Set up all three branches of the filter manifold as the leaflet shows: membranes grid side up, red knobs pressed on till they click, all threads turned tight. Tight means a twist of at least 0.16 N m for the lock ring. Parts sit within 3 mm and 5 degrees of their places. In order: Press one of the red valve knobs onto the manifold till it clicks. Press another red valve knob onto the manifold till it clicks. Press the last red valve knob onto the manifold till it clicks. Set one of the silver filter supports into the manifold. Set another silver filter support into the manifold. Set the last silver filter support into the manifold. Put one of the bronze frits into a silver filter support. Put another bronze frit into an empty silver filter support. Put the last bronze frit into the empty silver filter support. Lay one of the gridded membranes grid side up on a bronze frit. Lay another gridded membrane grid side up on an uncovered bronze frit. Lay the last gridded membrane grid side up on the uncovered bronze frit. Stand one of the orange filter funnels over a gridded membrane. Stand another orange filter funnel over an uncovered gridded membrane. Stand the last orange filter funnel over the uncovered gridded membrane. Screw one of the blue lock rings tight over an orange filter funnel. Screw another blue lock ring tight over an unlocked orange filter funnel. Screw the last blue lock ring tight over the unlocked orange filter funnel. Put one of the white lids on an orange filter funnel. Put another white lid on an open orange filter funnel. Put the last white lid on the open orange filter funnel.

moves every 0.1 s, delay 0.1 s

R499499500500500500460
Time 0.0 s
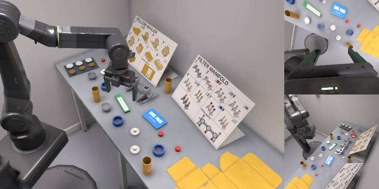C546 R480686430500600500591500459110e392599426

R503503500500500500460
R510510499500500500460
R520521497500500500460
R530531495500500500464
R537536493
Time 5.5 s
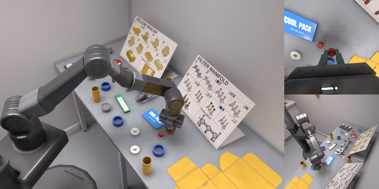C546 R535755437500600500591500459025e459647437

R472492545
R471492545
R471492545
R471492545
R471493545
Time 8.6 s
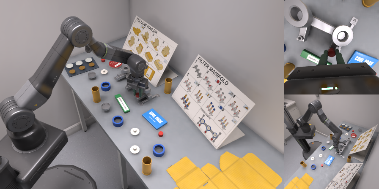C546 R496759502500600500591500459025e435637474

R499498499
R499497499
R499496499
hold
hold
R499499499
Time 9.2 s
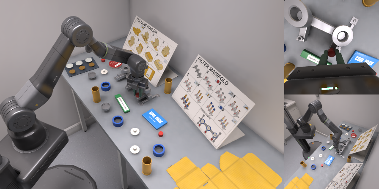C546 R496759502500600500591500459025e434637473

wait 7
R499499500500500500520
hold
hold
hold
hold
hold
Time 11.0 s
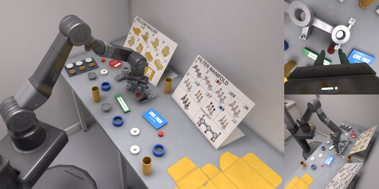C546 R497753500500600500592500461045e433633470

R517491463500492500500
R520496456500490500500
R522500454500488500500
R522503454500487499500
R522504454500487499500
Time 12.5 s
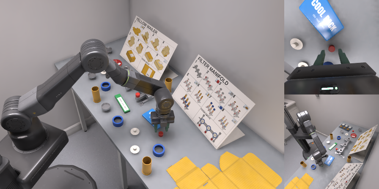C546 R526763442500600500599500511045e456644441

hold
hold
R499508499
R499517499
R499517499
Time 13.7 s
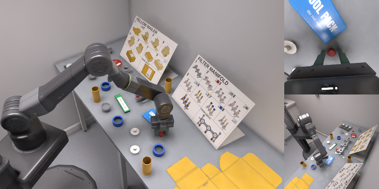C546 R527771442500600500599500511045e459648442

R499499500500500500460
hold
R499499500500500500468
hold
R498494500500501500500
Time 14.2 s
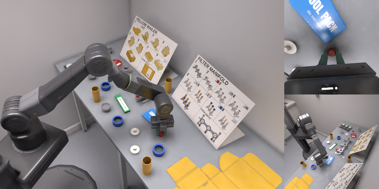C546 R527771442500600500599500511025e459648442

R498486501500502500500
R494477509500504500500
R487470521500508500500
R480471533500512500500
R475477541500515500500
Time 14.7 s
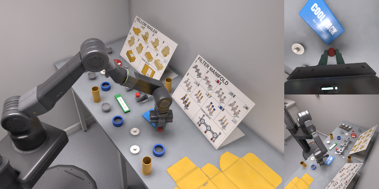C546 R524762446500600500600500503025e454642444

R474485544500516501500
R474489545500517501500
R474491544500518500500
R473492544501518500500
R474492543501518500500
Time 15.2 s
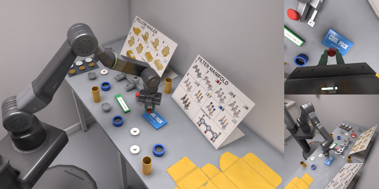C546 R509753472500600500595500469025e440632458

R475492543500518500500
R474493544500518500500
R473493544500519500500
R473492545501518500500
R473492545501517500500
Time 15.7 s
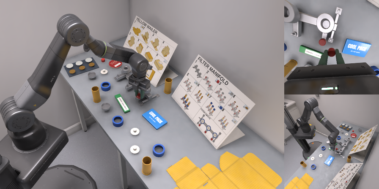C546 R497750494500600500581500441025e432630467

R473493545500516500500
R474495545500514500500
R477497540501511500500
R481499531501508500500
R487502521
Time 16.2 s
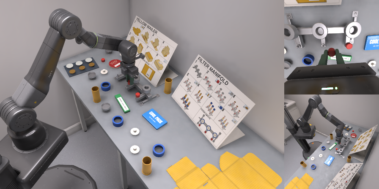C546 R483747518500600500562500422025e423630478

R493504511500501500500
R497503503
R499501500
hold
hold
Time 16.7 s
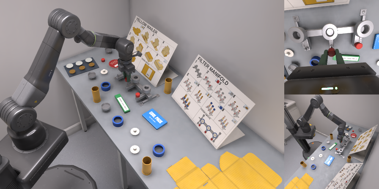C546 R480749524500600500559500419025e421632481

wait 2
R498506499
R498513499
R499516499
R499514500
R499512500
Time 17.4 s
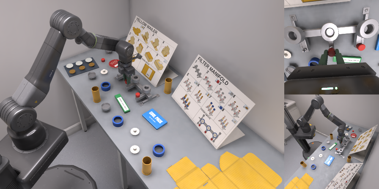C546 R479755524500600500559500419025e423635483

R499511499
R499510499
R499510499
R499511500
R499514500
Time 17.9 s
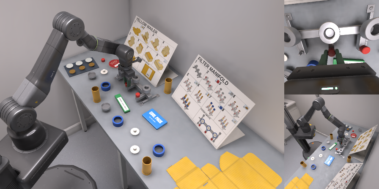C546 R479759524501600500559500419025e424637485

R499514499
R499512499500501501500
R499504499
R499498499
R498496499
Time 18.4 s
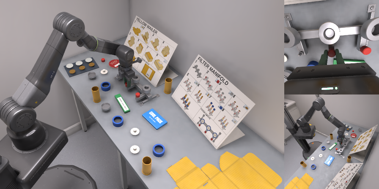C546 R479760524500600500559500419025e424637485

R498496499500500500500
hold
hold
R499499499
hold
hold
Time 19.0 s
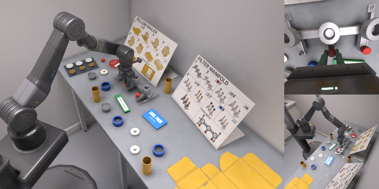C546 R479760524500600500559500419025e424637485

hold
R498499499500500500520
hold
hold
hold
R499495500
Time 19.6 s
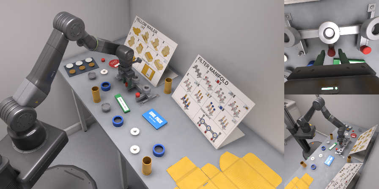C546 R479760524500600500559500419045e424637485

R499485500
R496476505
R489472517500502500500
R481476529500503500500
R475485539500504500500
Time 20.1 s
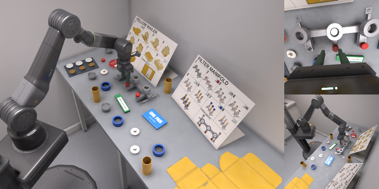C546 R476750529500600500557500418045e420633483

R472494545500504500500
R470501547500505500500
R470505547500505500500
R470506547500505500500
R470507546501505500500
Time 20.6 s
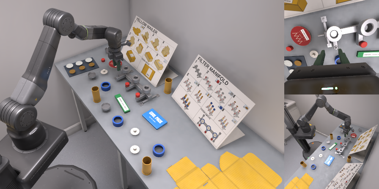C546 R459749557500600499549499413045e409640497

R470507546501505500500
R471507546501506500500
R471507547500505500500
R471508546500505500500
R471511545501504500500
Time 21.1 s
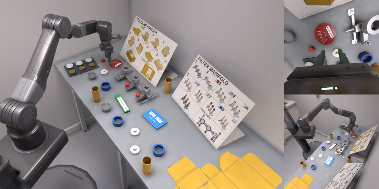C546 R443754583500600499540499408045e400654511

R473514542501504500500
R479517534
R485518523501502500500
R493514510
R498508503
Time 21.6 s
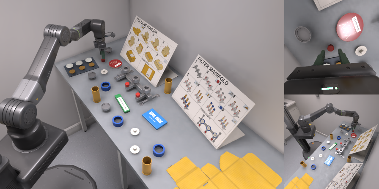C546 R433762599500600500535500406045e395670519

hold
R500500499
hold
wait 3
R501499498
hold
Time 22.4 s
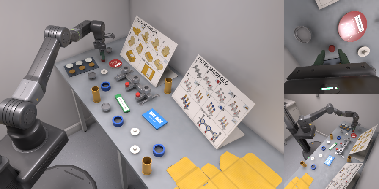C546 R433763599500600500535500406045e395672520

R501499498
hold
hold
R500508500
R500516500
R500517499
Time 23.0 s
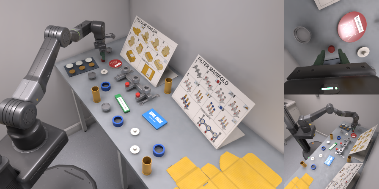C546 R433766599500600500535500406045e395674521

R500512499
R500506499
hold
hold
R499499499500500500460
R499499499500500500460
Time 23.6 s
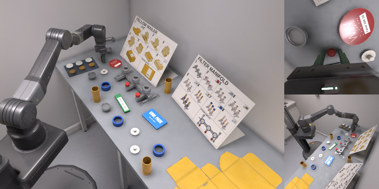C546 R433771599500600500535500406045e396676521

R500499499500500500460
hold
R500499499500500500470
hold
R500498499
R500490498500499500500
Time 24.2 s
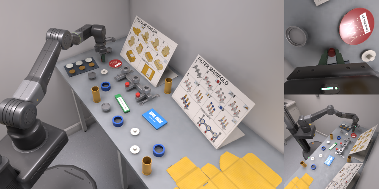C546 R433771599500600500535500406025e396676521

R502481495
R508472484500497500500
R515468472500495500500
R521470463500494501500
R524477457499494501500
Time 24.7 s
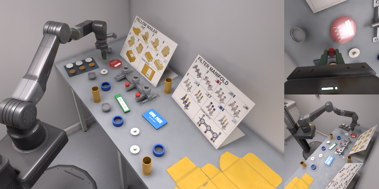C546 R439757588500600501542500409025e399659514

R525483455499493500500
R524486455500493500500
R525488454500493500500
R525489454499493500500
R525490455499494500500
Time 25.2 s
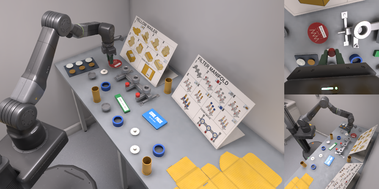C546 R453750564500600500554500416025e406642500

R524492457500495499500
R520495463500496499500
R514498473
R508502484499499500500
R503504493
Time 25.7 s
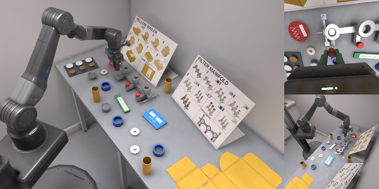C546 R463748547500600500559500419025e411635492

R501503497
hold
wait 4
R498499500
hold
hold
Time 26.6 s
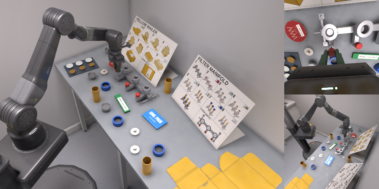C546 R463749547500600500559500419025e412636492

hold
R500506499
R500513499
R499516499
R499515499
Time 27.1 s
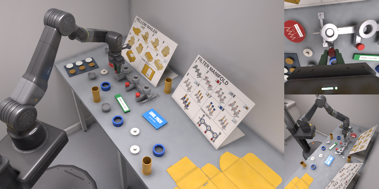C546 R463754547500600499559500419025e413638494

R499513499
R499511500
R499510500
R499510499
R499511499
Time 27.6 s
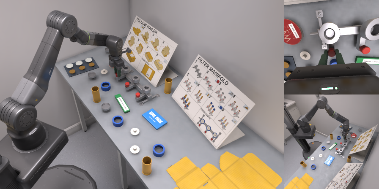C546 R463759547500600500559500419025e414641496

R499514499
R499514499
R499512499
R499505499500500501500
R499498499
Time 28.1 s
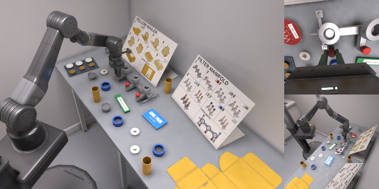C546 R463759547500600500559500419025e414641496

R499497499
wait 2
R499496499500500500540
R499496499500500500540
R499496499500500500540
R499496499500500500540
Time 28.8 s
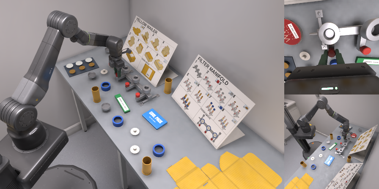C546 R463759547500600500559500419033e414641495

R499497499500500500535
hold
R499501500
hold
R499496499
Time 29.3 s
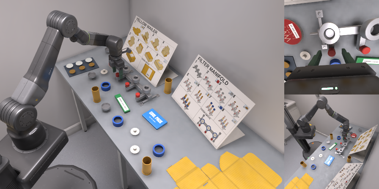C546 R463759547500600500559500419068e414641495

R499488499
R493483500
R483483502
R471487505
R459495507
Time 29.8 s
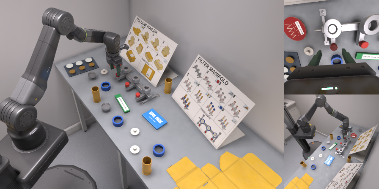C546 R458752547500600500559500419068e411637493

R453501508
R451505508
R452507508
R453509507
R459510506
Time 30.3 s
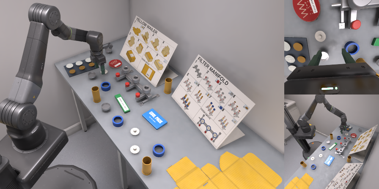C546 R431755552500600500559499419068e394632496

R468510504
R479509502
R490508501
R497505500
hold
